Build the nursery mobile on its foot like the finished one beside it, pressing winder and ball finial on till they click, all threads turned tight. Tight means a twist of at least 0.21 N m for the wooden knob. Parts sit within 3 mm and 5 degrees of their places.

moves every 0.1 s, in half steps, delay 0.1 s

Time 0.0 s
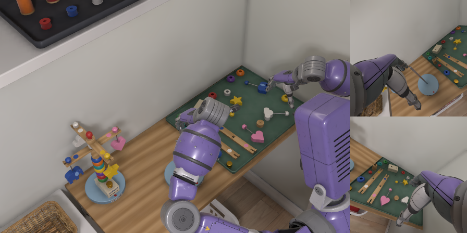C546 R579773529500600500442500582096t515488623i521606624m504606625r487607622e660762508 L501754471500600500558500418096t515512623i521394624m504394625r487393622e488745392

hold
L496510489502504497500
L489528474505508494500
L478548456508514486500
L470564443512522481500
L468572433511524478500
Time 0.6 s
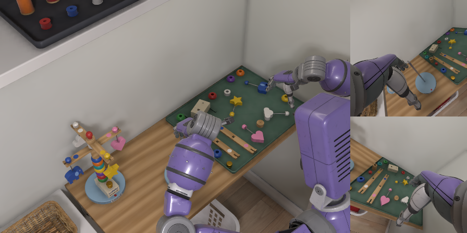C546 R579773529500600500442500582096t515488623i521606624m504606625r487607622e660762508 L499760466505600503553500415096t515512623i521394624m504394625r487393622e484751384

L467574430511524478500
L468574433510524477500
L468576433508526476500
L466576435507524478500
L466576435507524478500
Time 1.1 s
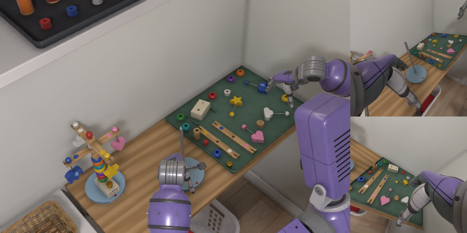C546 R579773529500600500442500582096t515488623i521606624m504606625r487607622e660762508 L491779449526596509532500405096t515512623i521394624m504394625r487393622e484769356

L470570440504522478500
L474560448503520480500
L478548459502516484500
L481542466502514487500
L488530476502510491500
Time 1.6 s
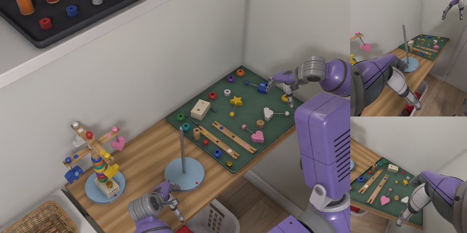C546 R579773529500600500442500582096t515488623i521606624m504606625r487607622e660762508 L484797433546588506513500401096t515512623i521394624m504394625r487393622e490774341

L492518484499506494500
L496508492
hold
L500502500
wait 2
R500496500 L500494500
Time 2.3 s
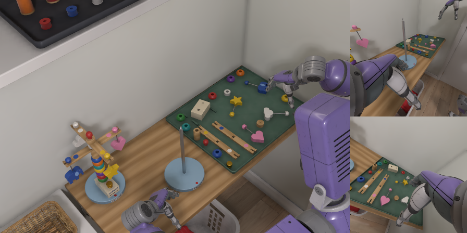C546 R579773529500600500442500582096t515488623i521606624m504606625r487607622e660762508 L483801430550587504509500400096t515512623i521394624m504394625r487393622e491775339

R501482498e493496502 L500484500e500486500
R501466498e490486503 L500468500502500501500e501470498
R500454500502500501500e489474502 L500454500e500460500
R500446500e487466500 L500446500e499460502
R500448500e491464498 L500448500e499460502
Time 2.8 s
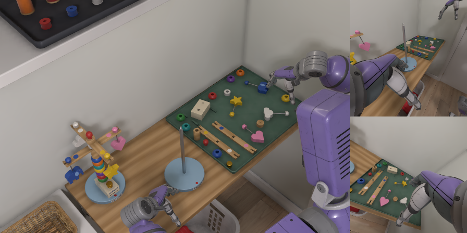C546 R579767528500600500442499582096t515488623i521606624m504606625r487607622e658759509 L483794430549587505509500400096t515512623i521394624m504394625r487393622e491770339

R500456500e494464498 L500456500e500462500
R500458500e497466498 L500460500e500464500
R501462498e497468498 L500462500e500466500
R501464498e498468496 L500464500e500466500
R500468500e501470496 L500468500e501468498
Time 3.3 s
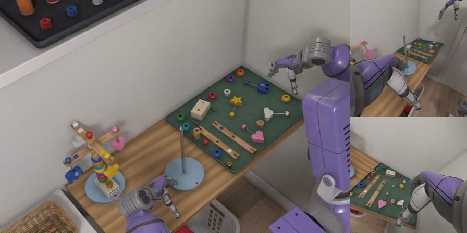C546 R580754528499600501442499582096t515488623i521606624m504606625r487607622e656749508 L482782430549587505509500400096t515512623i521394624m504394625r487393622e491760340

R500468500e501470496 L500468500502500501500e501468498
R500470500e501470496 L500470500e501468498
R500472500e501472496 L500470500e502468501
R499472502e501472496 L500472500e502468501
R499476502e500474493 L500476500498500499500e502470501
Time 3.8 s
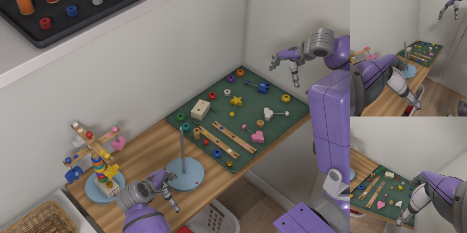C546 R580746528499600501442499582096t515488623i521606624m504606625r487607622e656741507 L483773430549587505509501400096t515512623i521394624m504394625r487393622e491751340

R499482502e500478493 L500482500e502472501
R499494502498500499500e503484492 L499494502498500499500e502478501
R499504502
hold
R500502500
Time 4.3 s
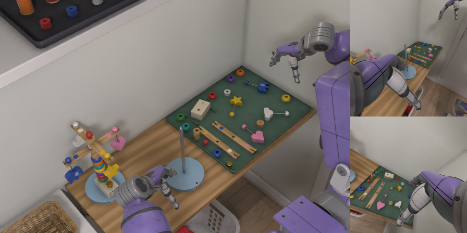C546 R579742529500600500442500582096t515488623i521606624m504606625r487607622e656736506 L482770430550587504509500400096t515512623i521394624m504394625r487393622e492745340

hold
hold
B505502504
B517505513
B531509524
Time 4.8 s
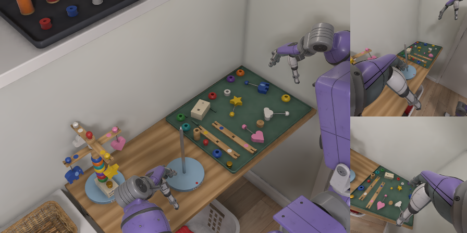C546 R579743529500600500442500582096t515488623i521606624m504606625r487607622e655736506 L482770430550587505509500400096t515512623i521394624m504394625r487393622e491745340

B543514534
B552517541
B558519545
B559520546
B556519544
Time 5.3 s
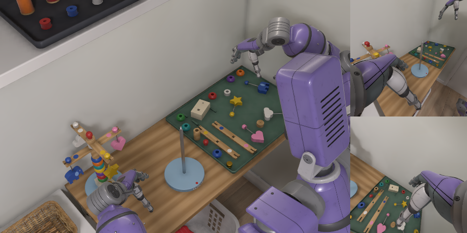C546 R542743538500600500432500574096t515488623i521606624m504606625r487607622e621736525 L458770428549587511522500402096t515512623i521394624m504394625r487393622e479745339

L501500499 B550517540
B542514533
B530509523
B516505513
hold
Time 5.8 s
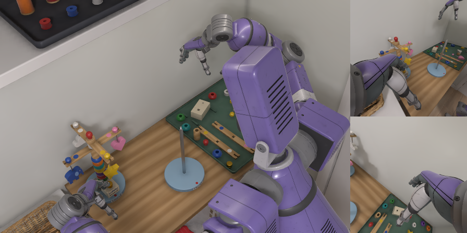C546 R500743542501600500423501564096t515488623i521606624m504606625r487607622e581736540 L432771422547587517535500406096t515512623i521394624m504394625r487393622e466745337

hold
hold
hold
hold
hold
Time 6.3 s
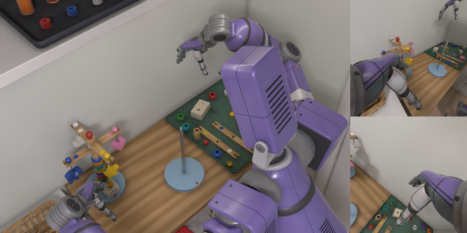C546 R500743542500600500423500563096t515488623i521606624m504606625r487607622e580736540 L433770421547587518535500406096t515512623i521394624m504394625r487393622e465745336

hold
hold
hold
hold
E492509
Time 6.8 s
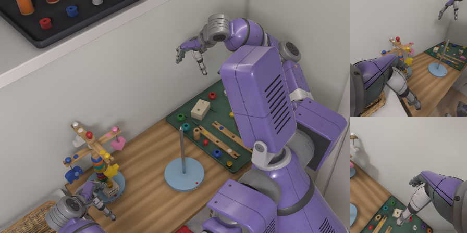C546 R499743542500600500423500563096t515488623i521606624m504606625r487607622e579736540 L432770421547587518535500406096t515512623i521394624m504394625r487393622e465745336

E470532
E440564
E415590
E405600
E417588
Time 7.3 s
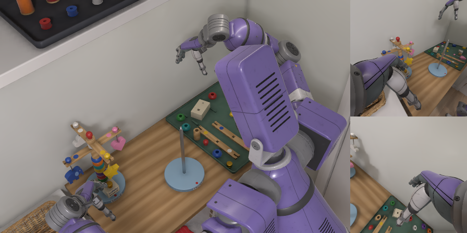C546 R499743542500600500423500563096t515488623i521606624m504606625r487607622e579736540 L432770421547587518535500406096t515512623i521394624m504394625r487393622e465745336

E445558
hold
hold
hold
hold
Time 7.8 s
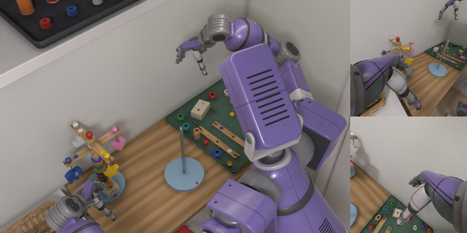C546 R499743542500600500423500563096t515488623i521606624m504606625r487607622e579736540 L432770421547587518535500406096t515512623i521394624m504394625r487393622e465745336

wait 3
R499502497497500501500
R499506493494500504500
R496510485487500505500
R495514478479500508500e513504501
R492518468469500510500e523504502
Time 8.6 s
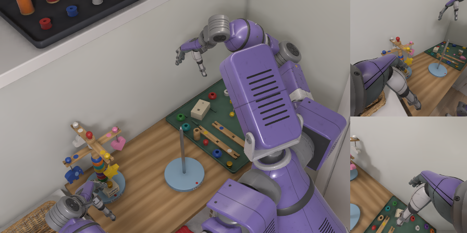C546 R499744540498600495423501563096t515488623i521606624m504606625r487607622e580737541 L432770421547587518535500406096t515512623i521394624m504394625r487393622e465745336

R492520459461502513500e523508502
R492518448451506515500e523514502
R493514442441508515500e528516502
R497504437434510516500e535516500
R499496434424516514500e542516499
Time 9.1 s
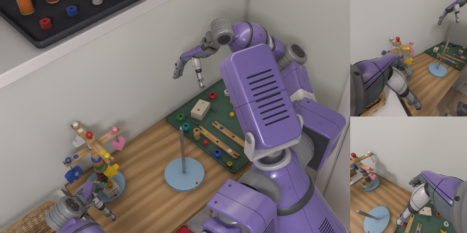C546 R496748529487592464424514563096t515488623i521606624m504606625r487607622e586740541 L432770421547587518535500406096t515512623i521394624m504394625r487393622e465745336

R501484435414520512500e543514497
R500464441405524512500e548514495
R500442456396530512500e549514493
R499424478387534508500e554516491
R500416504378538504500e553514489
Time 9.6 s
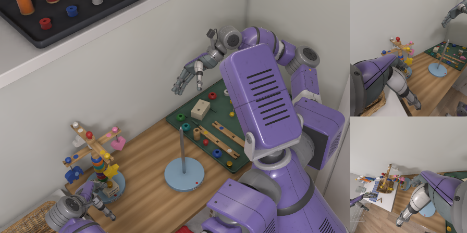C546 R495739509463531412431554548096t515488623i521606624m504606625r487607622e598744540 L432770421547587518535500406096t515512623i521394624m504394625r487393622e465745336

R502412534370542501500e557510486
R505422568366544497500e560508483
R510438599360546494500e562506479
R517462624358546493500e558502478
R526494643355546492500e557500475
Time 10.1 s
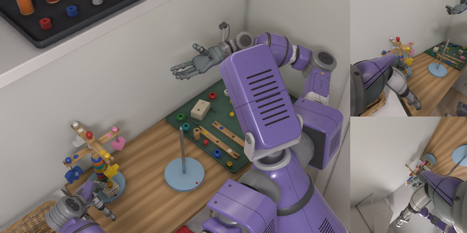C546 R495714522433441454439578489096t515488623i521606624m504606625r487607622e613746536 L432770421547587518535500406096t515512623i521394624m504394625r487393622e465745336

R538528651357548491500
R549558645363548493500
R561588633368550496500
R574612614373552496500
R585626593377554495500
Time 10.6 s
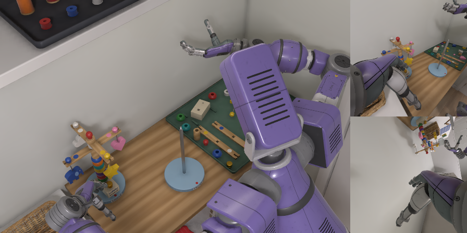C546 R504722561432451555427536443096t515488623i521606624m504606625r487607622e627745529 L432770421547587518535500406096t515512623i521394624m504394625r487393622e465745336

R590630564388554496500
R595632538395556495500e533490475
R596624515407554493500
R596612497417552494500
R590600485427550491500
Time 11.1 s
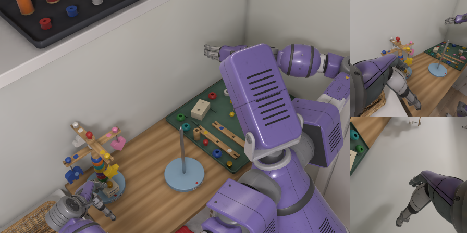C546 R532761580477544587403488480096t515488623i521606624m504606625r487607622e637742521 L432770421547587518535500406096t515512623i521394624m504394625r487393622e465745336

R579584474436546491500
R569566469447540492500
R554550472459532493500
R542538475469524495500
R531524481480516495500
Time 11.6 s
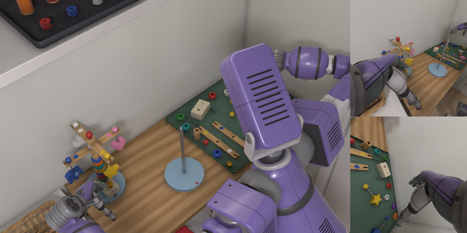C546 R553784573509584554403495524096t515488623i521606624m504606625r487607622e641738516 L432770421547587518535500406096t515512623i521394624m504394625r487393622e465745336

R516512489488508497500
hold
hold
hold
hold
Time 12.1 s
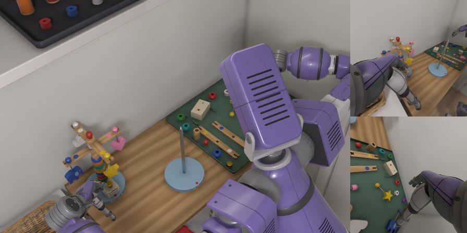C546 R557787570515589544405500532096t515488623i521606624m504606625r487607622e642738515 L432770421547587518535500406096t515512623i521394624m504394625r487393622e465745336

Ri501500500r500487501
Ri502500500m501500500r500460494
Ri502500500m502500500r502439468
Rm502500500r503450451
Rr503476453
hold
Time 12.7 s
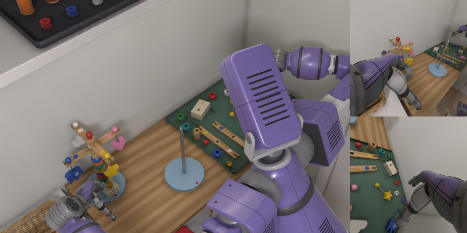C546 R557787570515589544405500532096t515488623i523606624m506606625r490541583e642738515 L432770421547587518535500406096t515512623i521394624m504394625r487393622e465745336

Rr500500491
Rt500501500i501498501m500499500
R489508500503492499500t500503501i500497501r500500499
R476518500503478499500t500501500i500498501
R465524500503466499500t500501500m500498500
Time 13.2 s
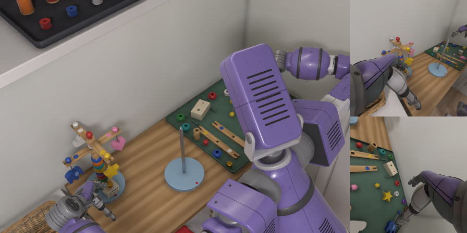C546 R556788570513588546404500528096t515489623i524603625m506606625r490540566e642738516 L432770421547587518535500406096t515512623i521394624m504394625r487393622e465745336

R462526503503464499500
R460528502504464502500
R458528501504462502500
R460528502503462499500
R460528502503462499500
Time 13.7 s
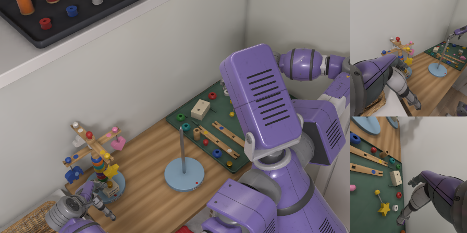C546 R544795570497587550400500495096t515490623i523602625m506604625r490540566e638740520 L432770421547587518535500406096t515512623i521394624m504394625r487393622e465745336

R460528502504462502500
R460528502504462502500
R462528503504462502500
R460528502504462502500
R460528502504462502500
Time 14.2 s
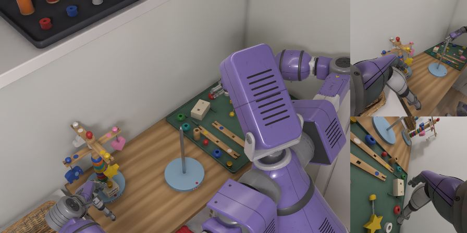C546 R533803571480585548408500461096t515490623i523602625m506604625r490540566e630746527 L432770421547587518535500406096t515512623i521394624m504394625r487393622e465745336

R460526502504462502500
R461526504504462502500
R461528504504462502500
R459530504504462502500
R459528504503464503500e443526520
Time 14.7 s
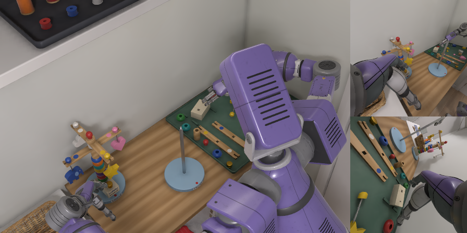C546 R522810571463584540427500432096t515490623i523602625m506604625r490540566e618754533 L432770421547587518535500406096t515512623i521394624m504394625r487393622e465745336

R461526504503464503500
R463522503504466502500
R473518501502474501500
R482512501502484501500
R490506502502492501500
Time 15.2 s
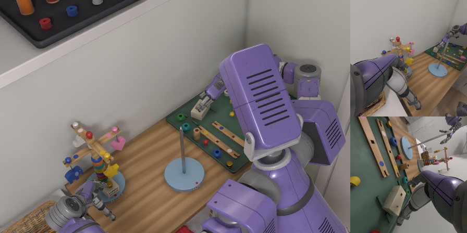C546 R513816572451582529449500414096t515490623i523602625m506604625r490540566e604761537 L432770421547587518535500406096t515512623i521394624m504394625r487393622e465745336

hold
hold
R495518502499498502500
R492536503
R492546503
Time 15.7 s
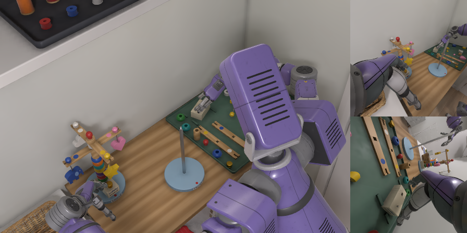C546 R511819572449582527452500412096t515490623i523602625m506604625r490540566e601763538 L432770421547587518535500406096t515512623i521394624m504394625r487393622e465745336

R495546502
R497540501500500500500
R500534500
R502524501i500501500
R500514500
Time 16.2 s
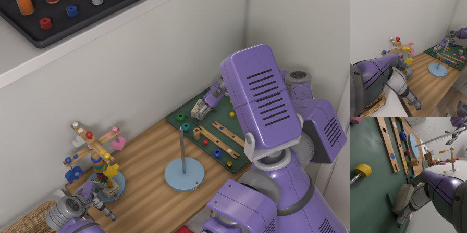C546 R510829572449582527452499412096t515490623i523603625m506604625r490540566e597768537 L432770421547587518535500406096t515512623i521394624m504394625r487393622e465745336

R500510500
Rt502503501i501499500
Rt502504502
hold
Rt502504501
Rt502503500
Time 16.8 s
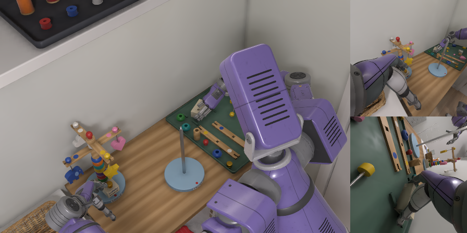C546 R510830573449582528452500412096t514489623i524604625m506604625r490540566e596769537 L432770421547587518535500406096t515512623i521394624m504394625r487393622e465745336

Ri499500500
R500500500t500504500i499495501m500497500
Rt499508501i500493501m500495500
Ri500493500m500495500
Rt499502500i500501500m500495500
